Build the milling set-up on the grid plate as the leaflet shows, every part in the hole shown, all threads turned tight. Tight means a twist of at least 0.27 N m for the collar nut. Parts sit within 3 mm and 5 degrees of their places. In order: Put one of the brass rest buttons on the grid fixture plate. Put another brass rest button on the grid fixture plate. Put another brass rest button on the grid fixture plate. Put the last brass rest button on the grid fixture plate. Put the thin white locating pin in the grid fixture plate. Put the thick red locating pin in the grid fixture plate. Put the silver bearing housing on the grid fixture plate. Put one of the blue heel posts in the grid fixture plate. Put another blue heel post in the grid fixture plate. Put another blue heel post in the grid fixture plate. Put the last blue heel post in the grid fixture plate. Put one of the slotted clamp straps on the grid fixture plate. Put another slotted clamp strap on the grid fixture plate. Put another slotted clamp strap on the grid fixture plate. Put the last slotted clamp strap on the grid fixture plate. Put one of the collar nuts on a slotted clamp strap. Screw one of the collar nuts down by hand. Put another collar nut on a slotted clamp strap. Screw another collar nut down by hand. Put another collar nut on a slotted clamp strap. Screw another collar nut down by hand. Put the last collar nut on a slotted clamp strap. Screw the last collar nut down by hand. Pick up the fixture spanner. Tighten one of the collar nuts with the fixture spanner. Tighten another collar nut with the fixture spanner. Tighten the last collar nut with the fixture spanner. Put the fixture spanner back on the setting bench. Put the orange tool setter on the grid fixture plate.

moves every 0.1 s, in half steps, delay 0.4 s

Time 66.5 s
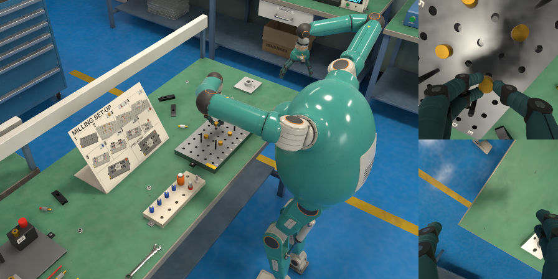C541 R607784687500600500400500495126t500425646i512574647m488574647e680712679 L506815633505600500401505510010t500514645i512486646m488486646e496734562

L500504500
L500504500
L500504500
L500506500
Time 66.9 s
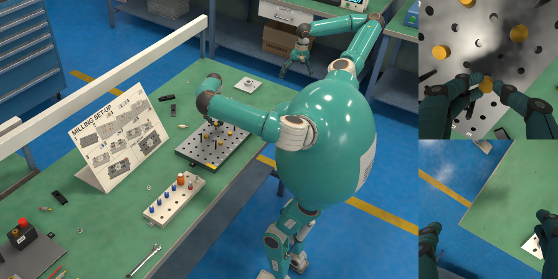C541 R607784687500600500400500495126t500425646i512574647m488574647e680712679 L506816632505600500401505510010t500514645i512486646m488486646e496735561

L500506500
L500506500
L500506500
L500508500
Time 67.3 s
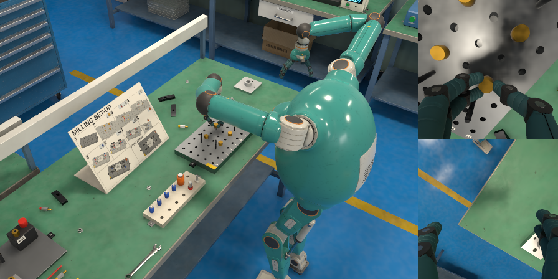C541 R607784687500600500400500495126t500425646i512574647m488574647e680712680 L506817632505600500401505510010t500514645i512486646m488486646e496735562

L500508500
L500508500
L500506500
L500504500
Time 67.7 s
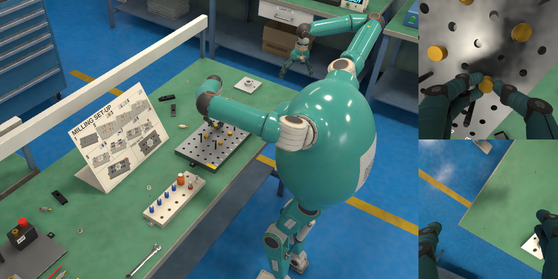C541 R607784687500600500400500495126t500425646i512574647m488574647e680712679 L506819632505600500401505510010t500514645i512486646m488486646e496736562

L500504500
hold
L500504500
hold
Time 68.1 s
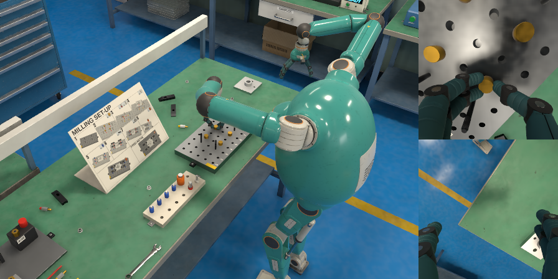C541 R607784687500600500400500495126t500425646i512574647m488574647e680712680 L506821633505600500401505510010t500514645i512486646m488486646e496737562

L500500500
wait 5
Lm500508497
Lt500494498i500505499m500504499
Lt500501500i500499500m500499500
Lt500502500i500498500m500498500
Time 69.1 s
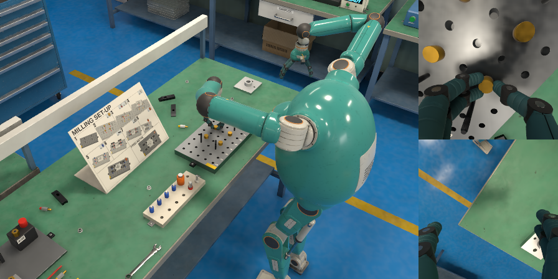C541 R607784687500600500400500495126t500425646i512574647m488574647e680712680 L506821633505600500401505510012t500515646i512485646m488486646e496737562

Lt500503500i500497500m500497500
Lt500503500i500496500m500496500
Lt500509500i500492500m500492500
Lt500510500i500494500m500494500
Lt500510500
Lt500507500i500499500m500498500
hold
Lt500502500
